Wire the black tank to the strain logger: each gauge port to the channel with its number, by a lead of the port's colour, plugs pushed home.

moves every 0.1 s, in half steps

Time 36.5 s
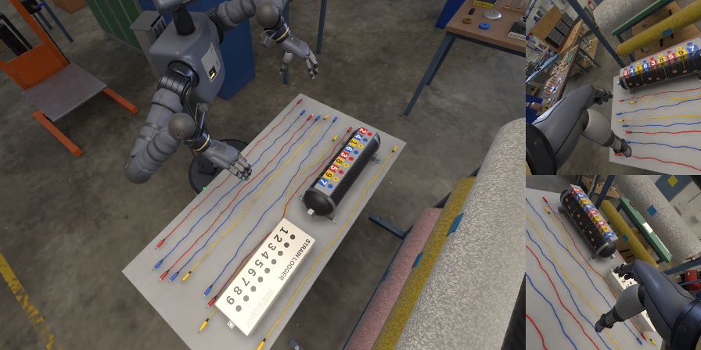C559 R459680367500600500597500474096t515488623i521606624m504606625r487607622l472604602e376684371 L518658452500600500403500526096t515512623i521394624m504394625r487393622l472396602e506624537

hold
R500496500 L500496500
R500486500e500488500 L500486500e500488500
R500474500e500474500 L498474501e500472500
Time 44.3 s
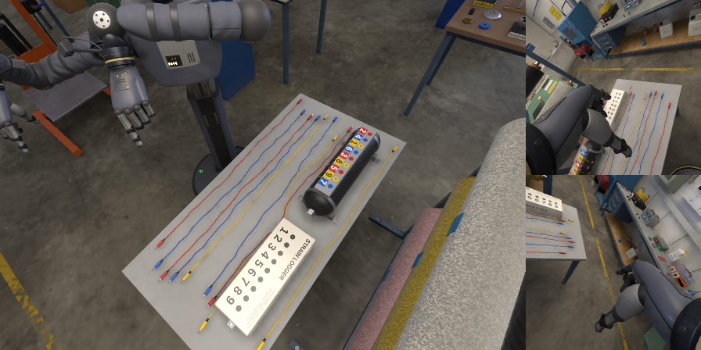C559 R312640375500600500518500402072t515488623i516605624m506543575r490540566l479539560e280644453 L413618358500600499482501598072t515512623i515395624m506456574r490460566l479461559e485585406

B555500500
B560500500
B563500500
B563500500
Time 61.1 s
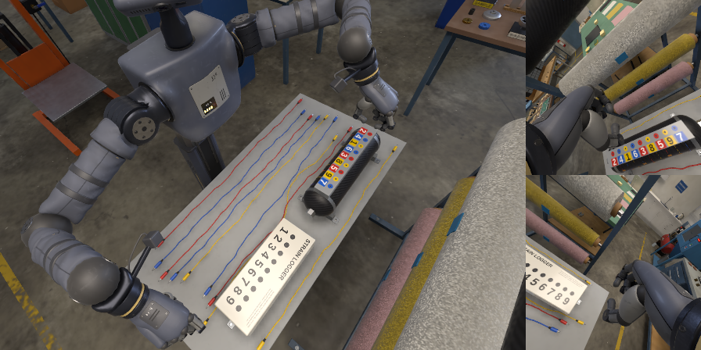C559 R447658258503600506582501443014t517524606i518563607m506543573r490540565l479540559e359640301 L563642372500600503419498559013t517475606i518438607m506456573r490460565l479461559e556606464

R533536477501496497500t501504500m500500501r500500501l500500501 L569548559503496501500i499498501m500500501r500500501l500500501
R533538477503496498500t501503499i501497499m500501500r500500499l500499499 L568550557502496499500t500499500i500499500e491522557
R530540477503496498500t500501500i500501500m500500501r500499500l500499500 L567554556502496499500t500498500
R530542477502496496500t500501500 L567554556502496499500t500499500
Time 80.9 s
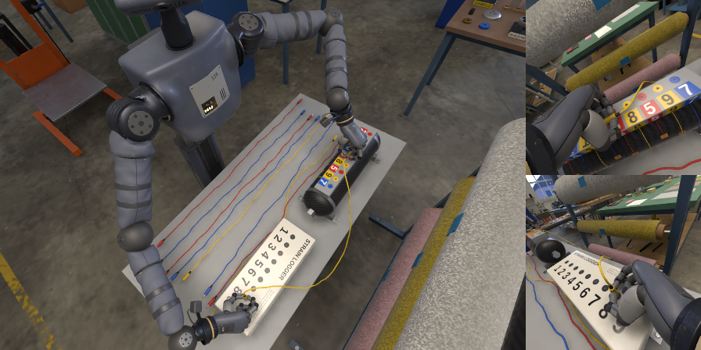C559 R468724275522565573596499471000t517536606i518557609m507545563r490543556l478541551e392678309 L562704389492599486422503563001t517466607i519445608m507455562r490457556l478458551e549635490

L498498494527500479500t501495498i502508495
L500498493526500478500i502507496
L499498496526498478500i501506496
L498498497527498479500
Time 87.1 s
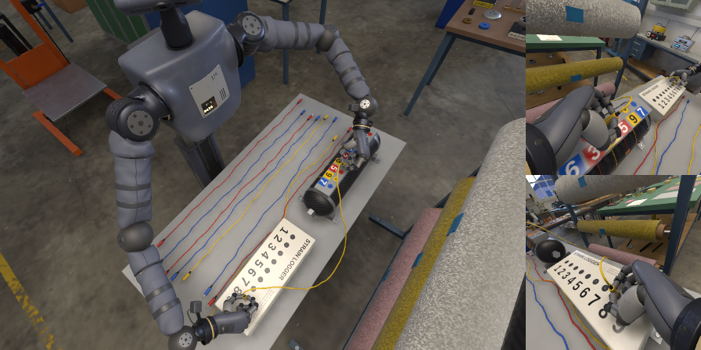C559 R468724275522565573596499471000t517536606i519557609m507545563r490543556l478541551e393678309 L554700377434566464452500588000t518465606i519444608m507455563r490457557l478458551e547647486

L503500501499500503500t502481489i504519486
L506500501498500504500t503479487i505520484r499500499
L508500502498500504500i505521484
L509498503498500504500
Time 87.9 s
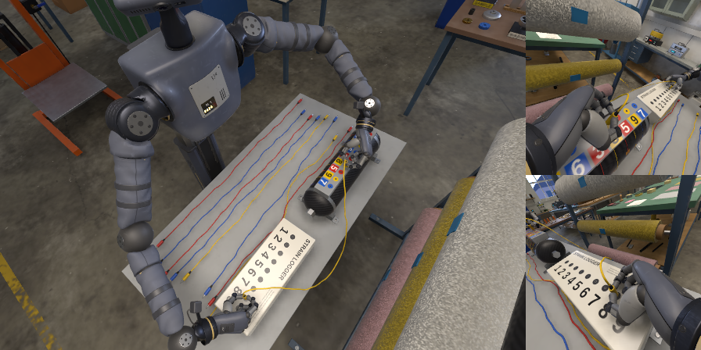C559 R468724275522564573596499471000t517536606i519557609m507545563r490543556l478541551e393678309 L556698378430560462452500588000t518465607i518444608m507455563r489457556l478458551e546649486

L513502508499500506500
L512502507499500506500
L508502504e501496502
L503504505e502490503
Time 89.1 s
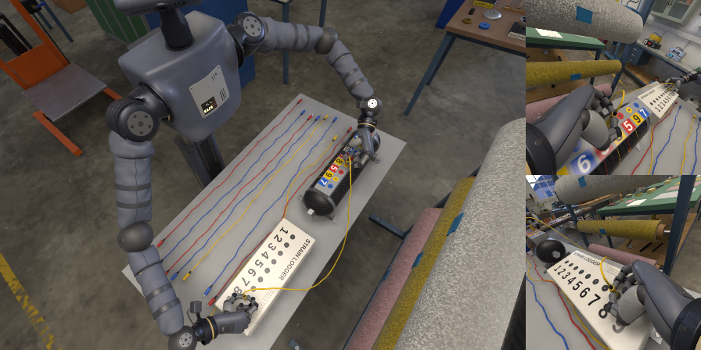C559 R468724275522564573596499471000t517535606i519557609m507545563r490543556l478541551e393678309 L557699379428557461452500588000t519464606i519444609m507455563r489457556l478458551e546649486

L501504502
hold
hold
hold
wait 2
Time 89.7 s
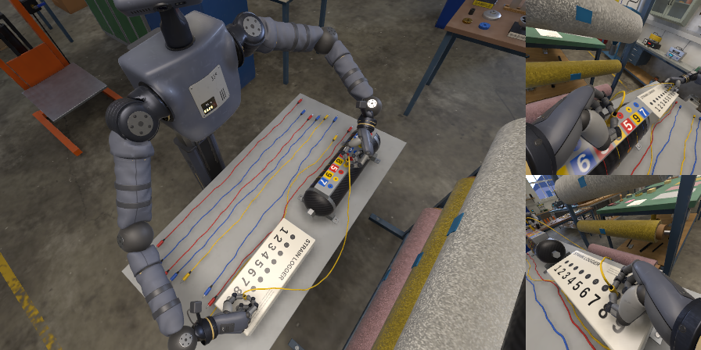C559 R468724275522564573596499471000t517535606i519557609m507545563r490543556l478541551e393678309 L557700379428557461452500588000t518464606i519444609m507455563r489457556l478458551e546649486

R496504498t501510495i502487490 L502502499t501489495i502513492
R500502500t500499500i500499500 L501500497t501500500i500501500
R500500500t500498500i499502500 L501498497t500502500i500499500
R498498501500502500500t500497500i498503500 L499498498501500497500t500503500i500497500
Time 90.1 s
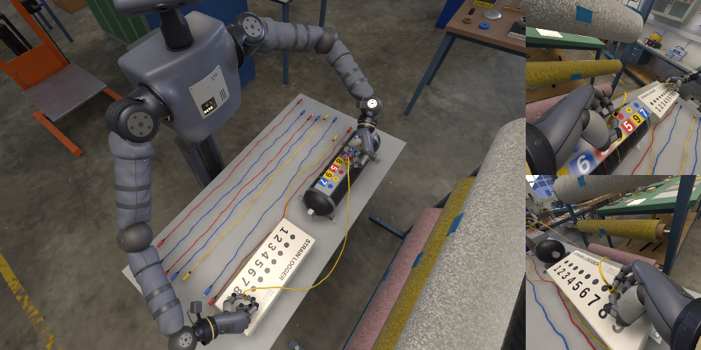C559 R468724275522565573596500471003t517534607i519558609m507545563r490543556l478541551e392678309 L557699379428558461452500588003t518467607i519443609m507455563r489457556l478458551e546649486

R498496501488502503500t500497500i499504500 L499496498507500485500t500503501i500496500
R500492500477500509500t500497500 L497492499515500475500t500503501
R500488500472500509500t501500500i500504500m500500501r500500501 L498488501517500469500t500502500
R500488500470500509500i500502499m500499505r500499502l501498503 L500488500518500466500t500500499i499497499m500501503r500501502l500501502
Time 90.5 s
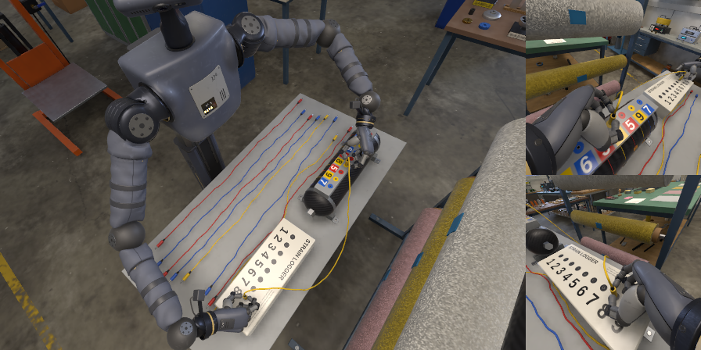C559 R468723275518578560596500470007t517531606i518562609m507545563r490543557l478541551e386677311 L558698379441574468452500588008t518470607i519439609m507455563r489457556l478458551e548643487

R500488500470500509500m500498507r500498506l501498505 L500488500517500469500t499498499i499498499m500502507r501503504
R500490500470500509500m500498508r500499504l501499504 L500490500517500469500i499499499m500502507r500502506l501502505
R500490500470500509500i500499499m500500506l500500502e467482498 L498492501519500468500m500501507r500500504l500501503
R500490500470500509500m500500504r500500502l500500502 L498490501516500467500m500500505r500500503
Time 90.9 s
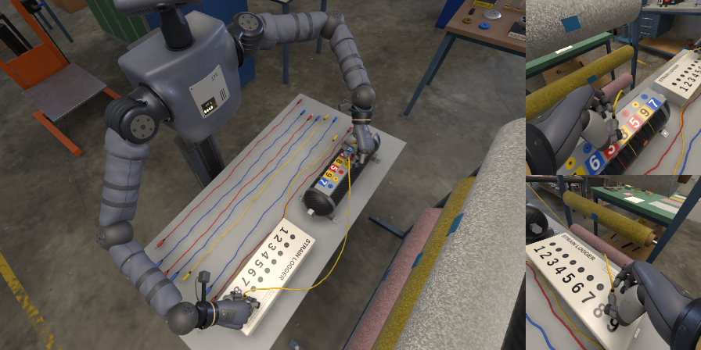C559 R468721274513589543596500471006t518532606i518562608m507543572r490541561l479540555e379674311 L558697380458588478452499588006t517468607i518437608m507457570r490459562l478460555e550635487

R501490502470500509500 L499490498516502467500r500500502l501501503
R501490502472502509500r500500502 L500492500517500469500r500500502e508482487
R500494500483502507500m500500501r500500502l500500502 L502496499511500480500r500500502l501501503
R500498500494500502500r500500502 Lr500500502
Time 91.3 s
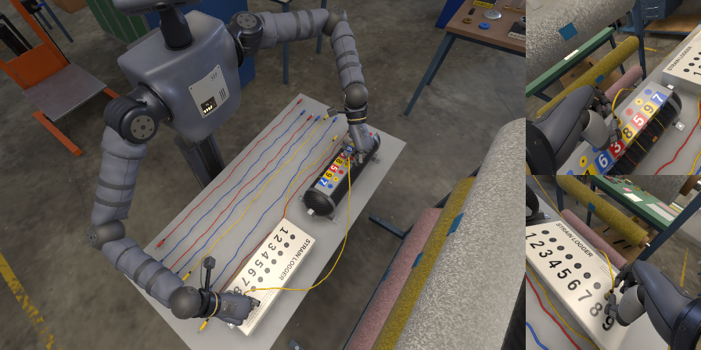C559 R467720273508597525595500470005t518532606i518562608m507543574r490541564l478539558e374671310 L559696380477597488452500588006t517468607i518437608m507457574r490459564l479461559e551632485

hold
Rr500499501l501500501 Ll500500501
Rr500499501
hold
L499498503
hold
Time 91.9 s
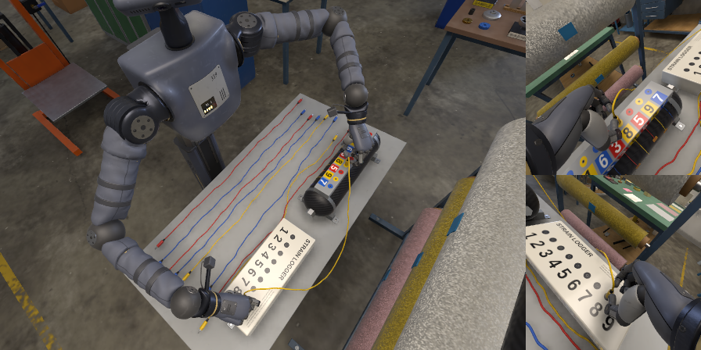C559 R467719273508597525595500470005t518532606i518562608m507543574r490540566l479539559e374671310 L559696380477597488452500588006t517468607i518437608m507457574r490459565l479461560e551632486

hold
hold
R501500504t500505500i500495500 L497500499t500496500i501506500
R502502506 L496500498
Ri500495500 L496500498t500496500
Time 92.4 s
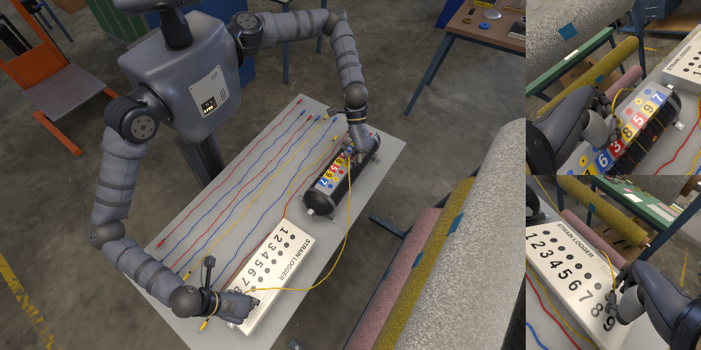C559 R468720274508597525595500470000t518536606i518558608m507543574r490540566l479539559e374671311 L559695380477597488452500588001t517465607i519442608m507457574r490459565l479461560e551632486

Ri501495500 Li500506500
Rt500496500i501495500 Li500505500
R499500498t500500498i501497498 L501500502t500499500i501506499
Rt500502498m500500498r500500499l500500499 L502500503t500499499i501504498
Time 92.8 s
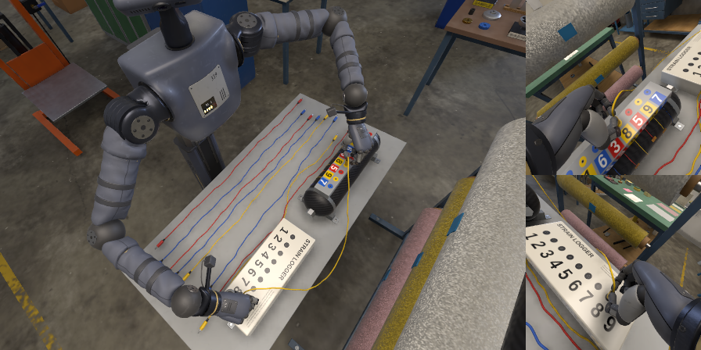C559 R468720274508597525595500470000t518534606i519554608m507543574r490540566l479539559e374671311 L558695380477597488452500588000t518464607i519446609m507457574r490459565l479461560e551632486

R499502496t500505498i500496498m500500497r500501498l500500498 L505502504t501491495i502510494m500500498r500500498l500499498
R499504496t500505498i500496498r500500497 L505506504t502485490i503515489m500500497r500500497l501500497
R499510498i501495498m500500497r500500497l500500497 L502510503t502483489i503517488m500500497l501499497
R498514501t500506498i501494497m500500497r500500497 L498516501m500500497r500500497l501499497
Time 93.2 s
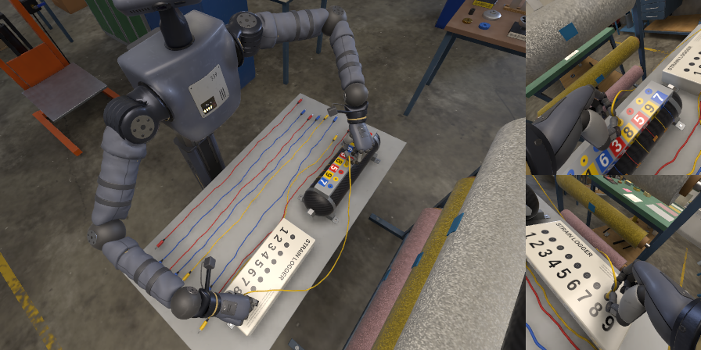C559 R468720273508597524595499470000t518536605i519555607m507543571r490540563l479539557e374672311 L559695380477597487452500588000t518463606i519447608m507457571r490459563l479461557e551632486

R498518504m500500497l501501498 L497520499m500500497r500500497
R499524503t501507497i501493497m500500497r500501498l500501498 L499524498m500500497l500500498
R504528502t501508497 L500528500m500500497r500500497l500500498
R502532503i502492496 L498532501
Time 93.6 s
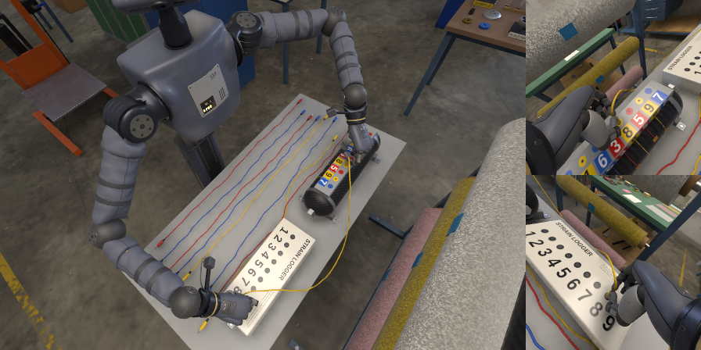C559 R468721273509597524595499470000t518536604i519555606m507544567r490541560l478540554e375672311 L559697380478597487452501588000t518463606i519447608m507457567r490459560l479460554e551632485

R498534504t501509497i502491496 L497532502m500500497r500499497l500499498
R497530502t500510497r500501499 L495532503
R495530503 L495530503
R498530504t499511497i499490496m500501499 Lt502483491m500499498r500499498l500499498
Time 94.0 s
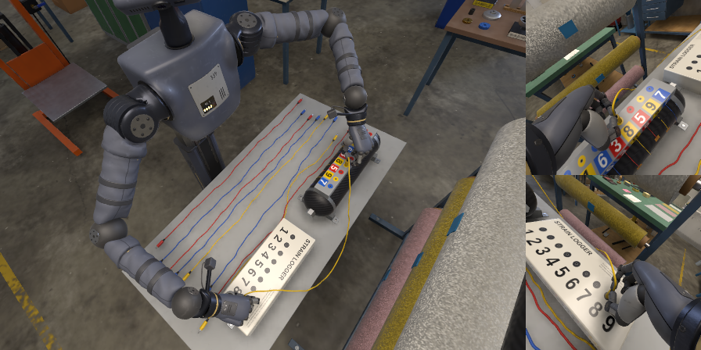C559 R468722273509597524595498470000t520536604i522555606m507543567r490542559l478540554e375673311 L560698380478597486452502588000t517463605i519446608m507457564r490458557l478459552e551633485

R497530502 L496524501
Rt500512496i500489495m500501499r499500499l500501499
R498530501
Rt501513495i502487494m500500499r500500498
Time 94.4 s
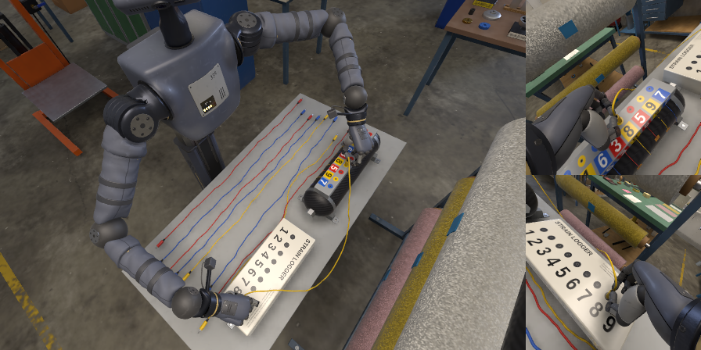C559 R468722273509597524595498470000t518536604i519555606m507545566r490542559l478541553e375673311 L560698380478597486452502588000t517463605i519446608m507456563r490458556l478458551e551633485

hold
R497528499m500500499l500500499 L496522501i503517489m500499500r499499500
R498518501t500509497i501492496m500500501r500500501l501499501 L500514500t502489494i502511493m500500502r500500502l500501501
R498506501t500500501i500502500m500501504r500499504l501498503 L503504501t501499499i500499498m500501507r500501504l501501503
R500502500t500493503i499509501m500500505r500497505l501498506 L503500501t500507502i498490500m500501507r500502508l501502507
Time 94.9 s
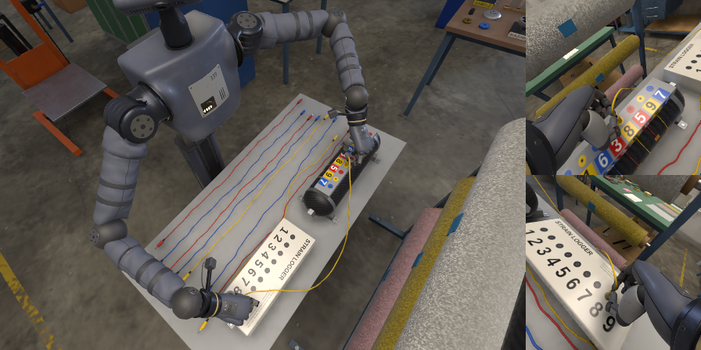C559 R468722273508597524595499470000t518536604i519555606m507545566r490542559l479540554e375672311 L560698381477597488452500588000t518463606i519446608m507456565r490458558l478459552e551633485

R500500500t499491504i498511501r500499506 Lt500509501i499488500r500501505l500501505
R500498500t499490504m499500502l500500504 L501496502i498490501l500501503
R499494498t499496500i499503500m499499505r500501503l500500502 L504492502t500503500m499500505r500500502l500500502
R497488492t500500499r500500502 L508486504i500499500
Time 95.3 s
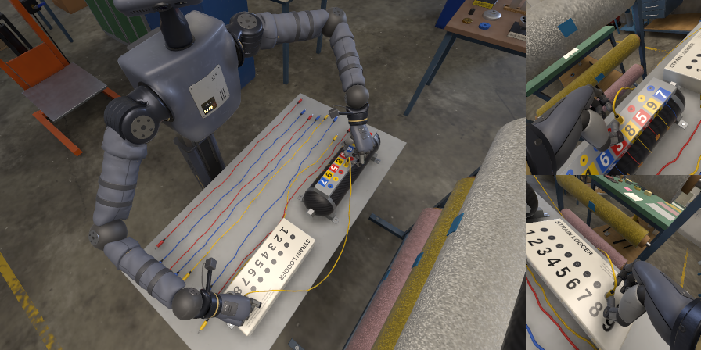C559 R468722273508597525595500470013t518527608i517566608m506545570r490540564l479539559e375672311 L560698381477597488452500588011t518471606i517435608m507456570r490459563l478460557e551633486

R495480489i500499500m500499503 L510480508r500500502
R491468487 L514466517i500501500m500500501r500500502l500500501
R487456487 L515456529
R476456490500506500500 L516454552504496495500
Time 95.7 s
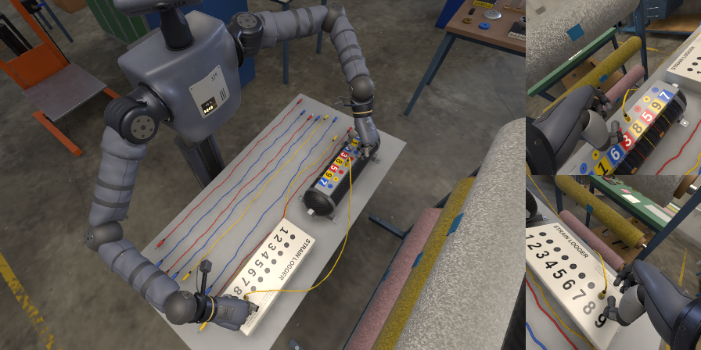C559 R466714270508597525595500470011t518528607i517565608m506543574r490540566l479539560e373669309 L564691384477597488452500588011t518471607i517434608m506457574r490459566l478460559e550630490

R467464494502512499500 L519462574509492489500l501500501
R458476495502516499500 L519476591511492485500
R452486497503520501500 L519492599513490484500
R453496498503522501500 L520508600515490483500
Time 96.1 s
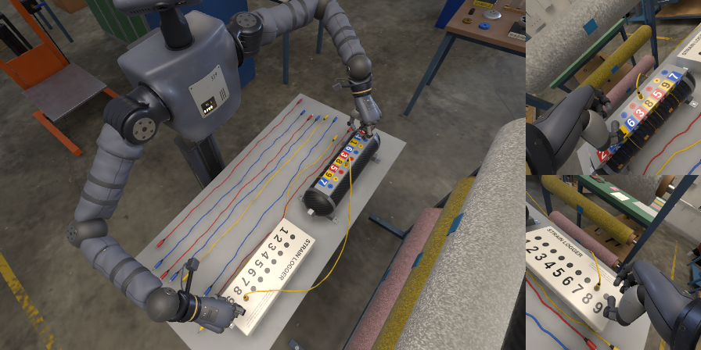C559 R457708269511596525591500459011t518528607i517565608m506543574r490540566l479539560e364663310 L568685404488599495446498584011t518471607i517435608m506457574r490459566l479460560e542625504

R454504500503520501500 L520520600514490481500
R454512500503520501500 L521530597514490481500
R456516499503522501500 L521536595515490483500
R457520500503522501500 L522544592515488483500
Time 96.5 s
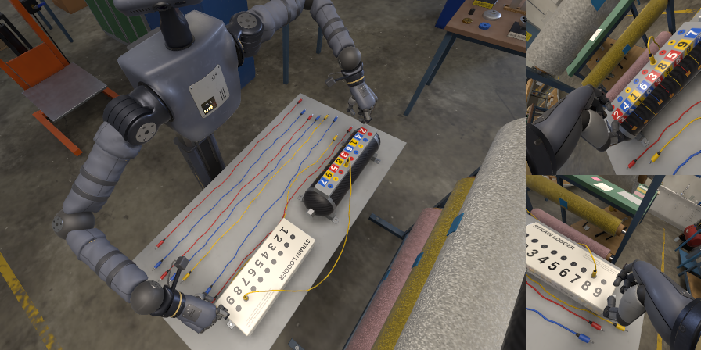C559 R447710269515596524583501444011t518528607i517565608m506543574r490540566l479539560e355661316 L574691426503600505440498580011t518471607i517435608m506457574r490459566l479460560e531621516

R458524502503520501500 L521552587515488480500
R462530502500522500500 L520560583515490480500
R466534504501522502500 L520566579515490480500
R470538506503522501500 L522574572515488480500
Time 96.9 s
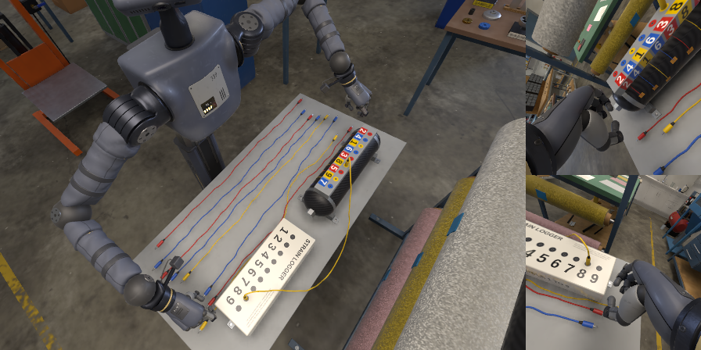C559 R439716269519595523573502431011t518528607i517565608m506543574r490540566l479539560e349663324 L579703445516597517433499574011t518471607i517435608m506457574r490459566l479460560e526619520

R475542505503522501500 L523580562514488481500
R481552508503520501500 L521588549514490481500
R490558510500518500500 L518594536513490484500
R497560509500512500500 L514590520509494489500
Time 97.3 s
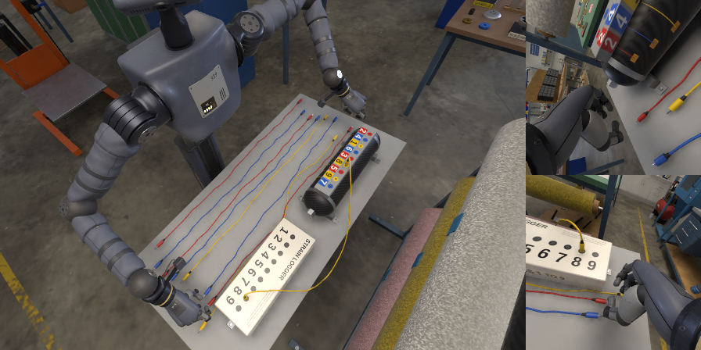C559 R435726270522595522562503422011t518528607i517565608m506543574r490540566l479539560e349669331 L583720456526593527427501569011t518471607i517435608m506457574r490459566l479460560e531624516

R502558506 L508580509504498492500e538538460
R502552503 L505564504
R501542502 L504544499
R501522502 L498526501
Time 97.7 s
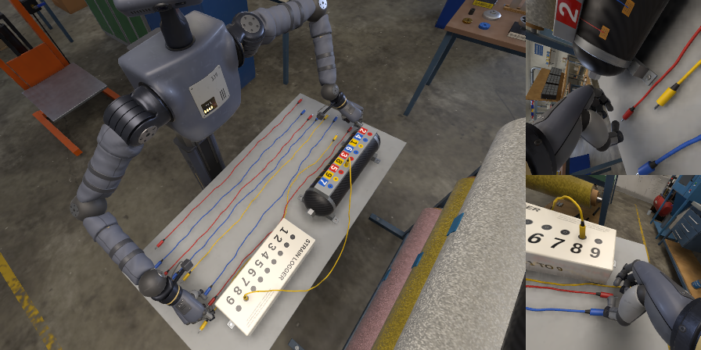C559 R435738272523595521559503420011t518528607i517565608m506543574r490540566l479539560e352674333 L585736458530591530426502567011t518471607i517435608m506457574r490459566l479460560e537631509

hold
hold
hold
R502508503 L494508495500496500500
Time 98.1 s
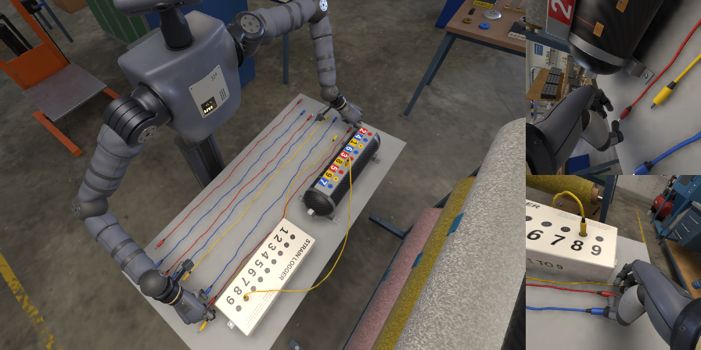C559 R435739272523595521560503420011t518528607i517565608m506543574r490540566l479539560e352674334 L585738458530591530426502567011t518471607i517435608m506457574r490459566l479460560e537631508

R506516508 L489516488501494502500
R507520510501502502500 L488520486501494502500
R507520510 L489520488500494500500
R505518507 L493518493
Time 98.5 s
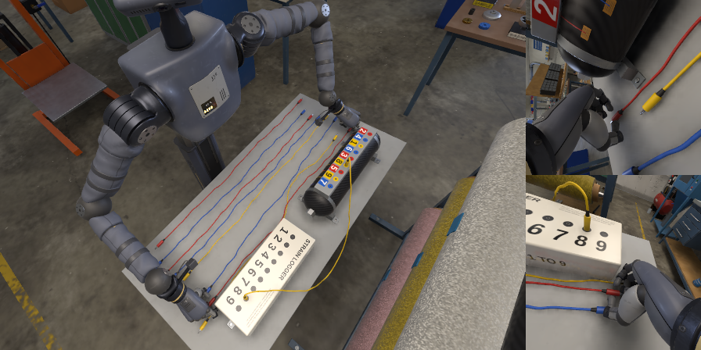C559 R436743274522595521559504419011t518528607i517565608m506543574r490540566l479539560e354677335 L582742456528591532423501564011t518471607i517435608m506457574r490459566l479460560e539635505

R501516502 L498516497
R498516501 L500512500
R498518504t499500500 L499508498
R498518504 L501504497
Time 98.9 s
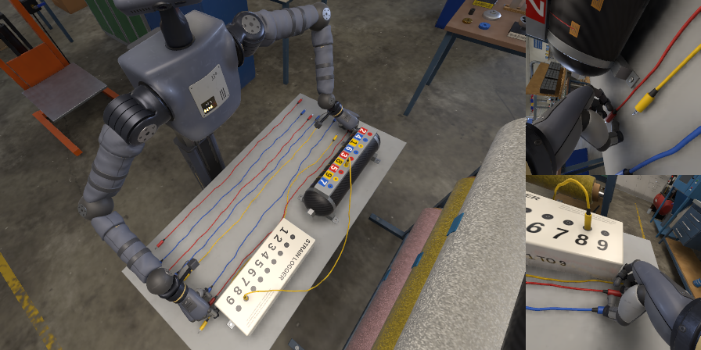C559 R437744274523595521559504419010t519529606i517565608m506543574r490540566l479539560e354677335 L582745456528591532423502564011t518471607i517435608m506457574r490459566l479460560e540636503

Rt498499501
Rt498499502
Rt497499502
Lt500496500i501504500
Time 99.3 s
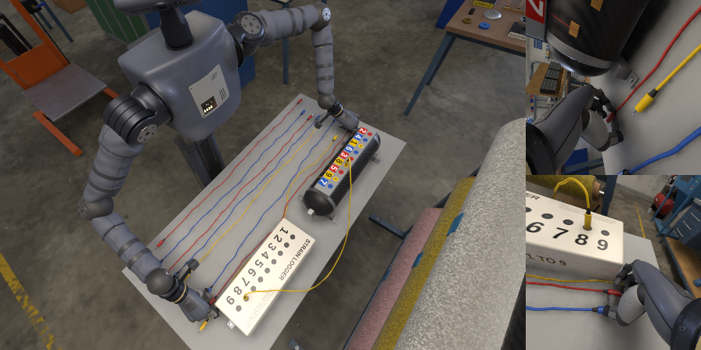C559 R437744274522595521559504419010t519530605i517565608m506543574r490540566l479539560e355677334 L582745456528591532423502564010t518471606i517435608m506457574r490459566l479460560e540636503

Rt497498502 L501500497t500495500i501505500
Rt497498502
L501500497i500505500
Rt496498502 Li500505500
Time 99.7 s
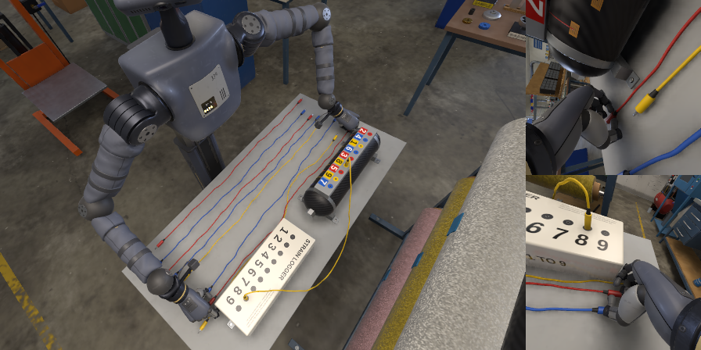C559 R437744274522595521559504419010t518529606i517565608m506543574r490540566l479539560e355677334 L582745455528591532423502564004t518467606i518439607m506457574r490459566l479460560e540636503

Lt500499500
Lt500501500i500500501
Rt496498502 Lt500499499i500501499m500500499r500500499l500500499
Lt501498498i501503498m500500497r500500497l500500497
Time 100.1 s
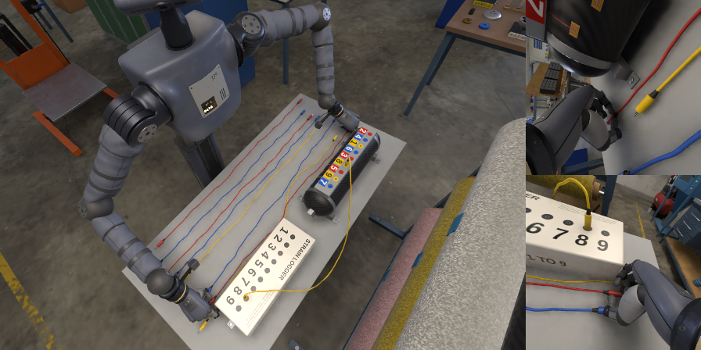C559 R437744274522595521559504419010t518529606i517565608m506543574r490540566l479539560e355677334 L582745455528591532423502564003t517467606i518442608m506457574r490459566l479460559e540636503

R495514503
R496498501t496497502 Lt500497499i500504499m500500497r500500497
R496480498 Lt500499500i500502500m500500497r500500497l500500498
R493474490 Lm500500497l500500498
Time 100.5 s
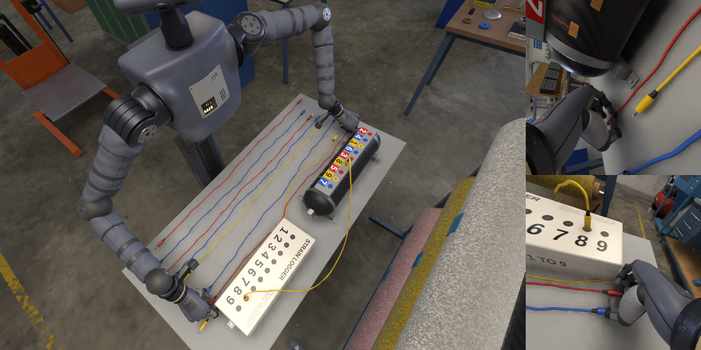C559 R437742273522595521559505419012t515527608i517565608m506543574r490540566l479539560e354676334 L582745455528591532423501564001t518466606i518443607m506456570r490459562l479460556e540637503

R488478489499498498500t502501499 Lm500500497r500499498l500499498
R491488494t503502498
hold
hold
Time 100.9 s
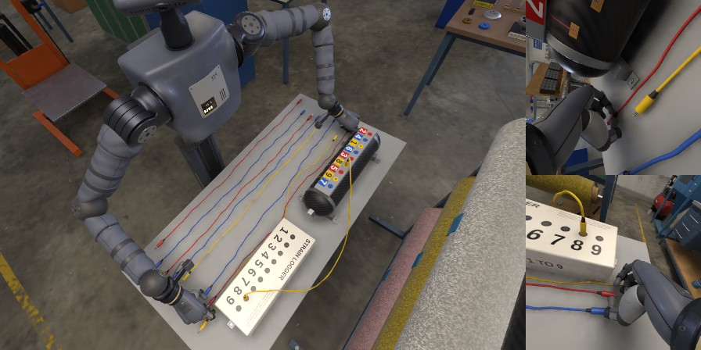C559 R435739272522595521559504420011t517528607i517565608m506543574r490540566l479539560e352674333 L582745455528591532423501564001t518466606i519443608m506456567r490459560l478459554e540636503

R505518504
R507532507500498500500
R506530505
R501520502
